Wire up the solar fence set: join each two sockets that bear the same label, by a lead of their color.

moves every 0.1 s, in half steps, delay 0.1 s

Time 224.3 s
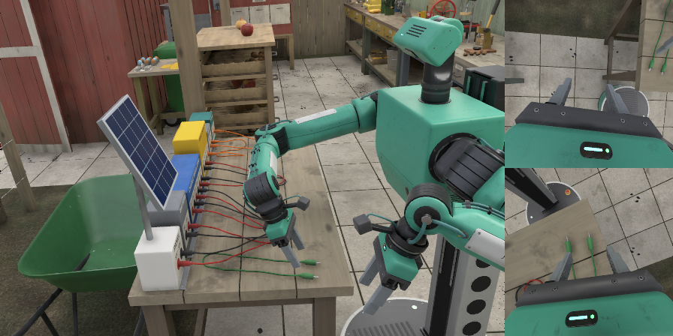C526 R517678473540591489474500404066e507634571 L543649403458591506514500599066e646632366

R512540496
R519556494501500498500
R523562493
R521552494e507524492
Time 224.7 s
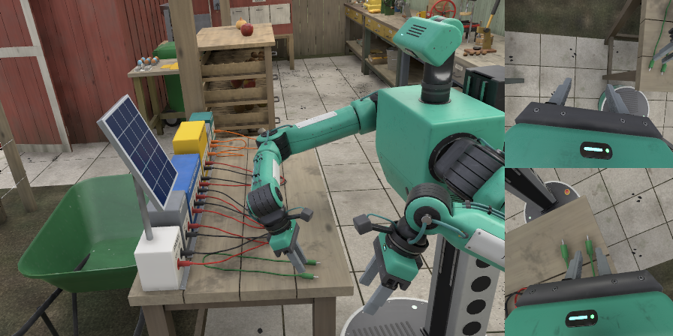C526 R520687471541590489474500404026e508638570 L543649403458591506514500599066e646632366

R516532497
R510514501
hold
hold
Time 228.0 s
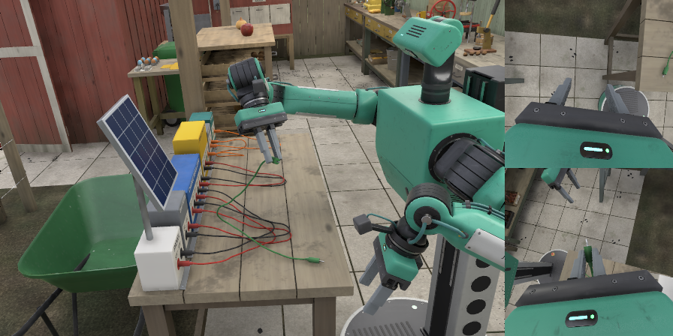C526 R505604469524579443407501462013e507600583 L543649403458591506514500599066e646632366

hold
hold
R503500503
hold
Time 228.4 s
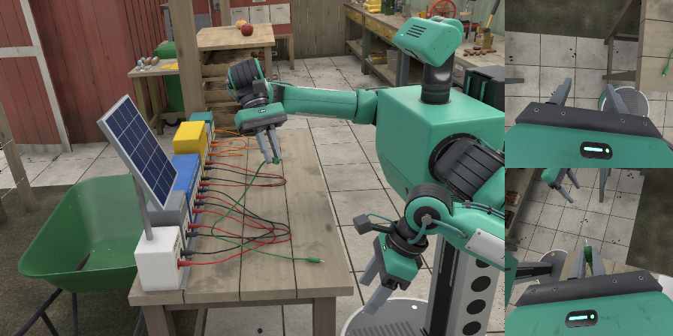C526 R505604469524579443407501462013e507601583 L543649403458591506514500599066e646632366

hold
hold
hold
R497482501498506499500e503488505
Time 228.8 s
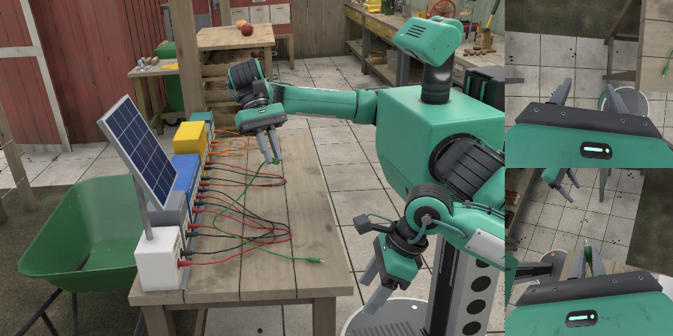C526 R505605469524579443407501462013e507601583 L543649403458591506514500599066e646632366

R493462502494514500500e504476508
R487440502490522499500e506474515
R482424503484530497500e507470517
R479416501482534496500e509464518
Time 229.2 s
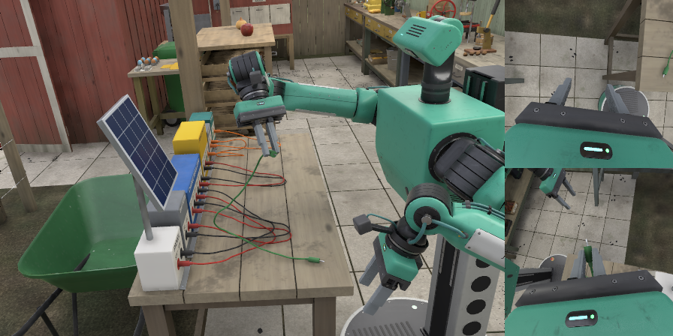C526 R503600469520577440405500469013e507597585 L543649403458591506514500599066e646632366

R477412501482534498500
R477410501481534500500
R477412501479534499500
R477414501479532501500e515460513
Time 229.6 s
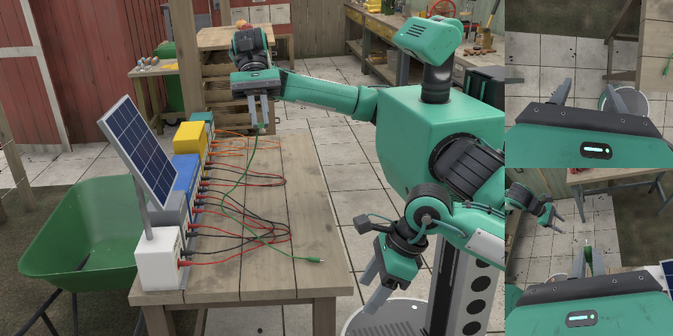C526 R497580468503567426400500496013e510589589 L543649403458591506514500599066e646632366

R474414502478532503500e516456514
R473410504480534504500
R475410505482536504500
R475410505484536505500
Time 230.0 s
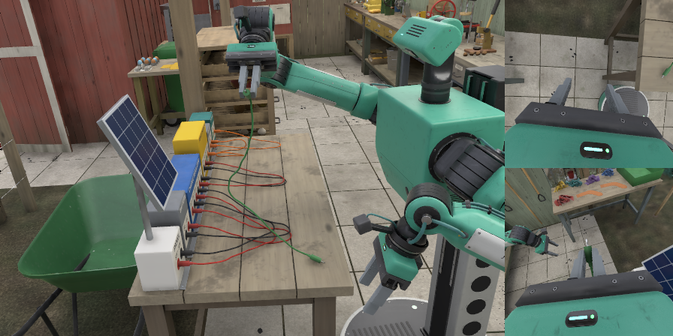C526 R491561468483555418402500520013e513579592 L543649403458591506514500599066e646632366

R475410506485536506500e530440493
R474408508487536506500e536434487
R473406512489538507500e540434480
R475404523494538504500e544434476
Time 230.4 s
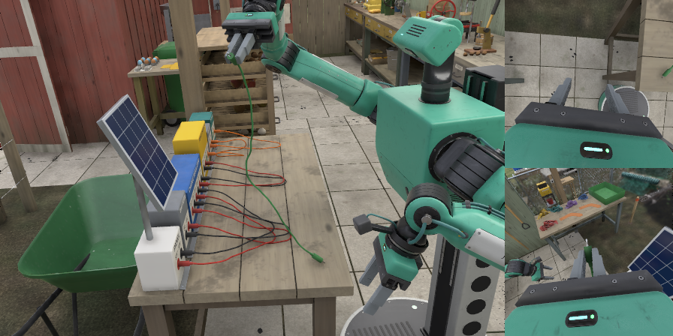C526 R486542469460546421411500545013e520566591 L543649403458591506514500599066e646632366

R478408535497540503500e546434475
R484416554499540502500e548440488
R491428571499540502500e546448502
R498446588500540500500e541456522
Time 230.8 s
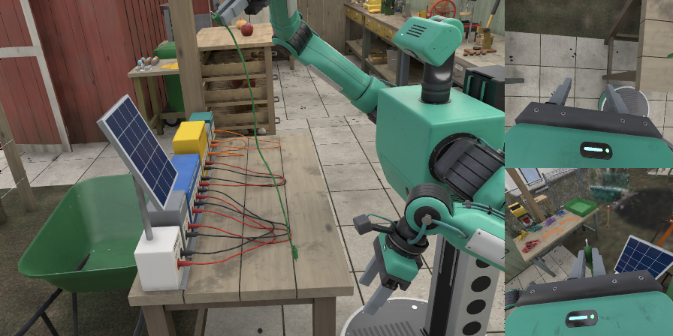C526 R481525474440543432425500566013e529553587 L543649403458591506514500599066e646632366

R505464599500540500500e536466537
R512480605500538500500e533474547
R516492606500538500500e532478550
R517500607500540500500e532480550
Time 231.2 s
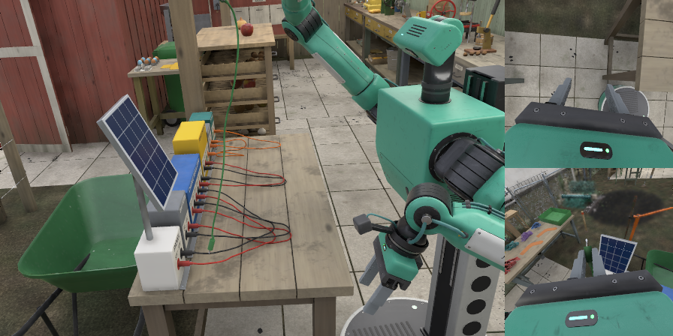C526 R481515495421542455450500587013e538545595 L543649403458591506514500599066e646632366

R520500606500540500500e531482548
R521502608500540500500e531486546
R522502612503538499500e531490548
R523502617501534498500e531496554
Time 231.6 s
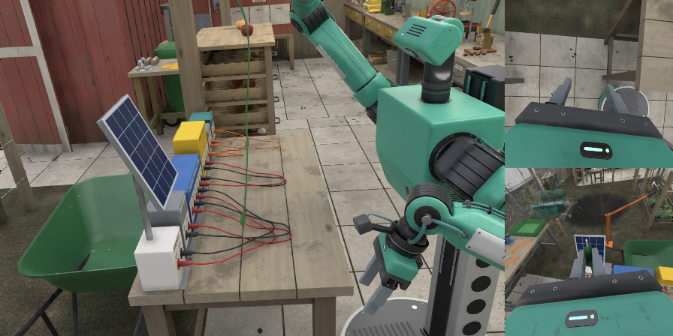C526 R484515518412542479477500597013e545541607 L543649403458591506514500599066e646632366

R524502619500530500500e528502562
R524502619500522500500e526512569
R526502618500514500500e526518576
R527504616500508500500e526526580
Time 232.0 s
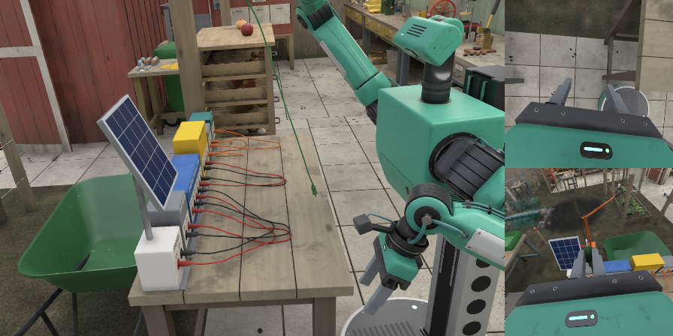C526 R489516542409542499499500600013e551542621 L543649403458591506514500599066e646632366

R526502614e526532580
R526502614e527538578
R526502614e527542576
R526504614e529544573
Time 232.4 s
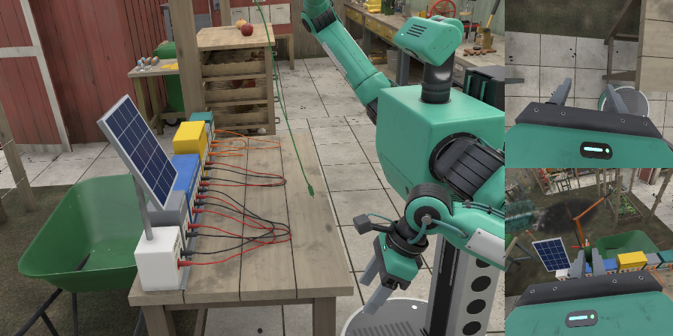C526 R493517563409542502502500600013e557549639 L543649403458591506514500599066e646632366

R526504612e530546569
R526506612e531548565
R522510612e532552563
R518520611e531558561
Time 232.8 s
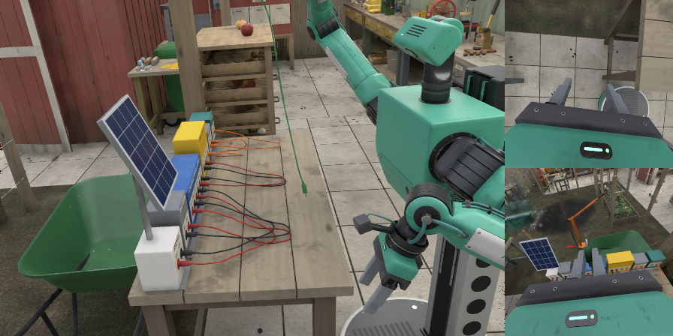C526 R499518590409542502502500600013e563559655 L543649403458591506514500599066e646632366

R515530608e531564559
R508544604501502498500e530572556
R504556598e531576552
R498568590
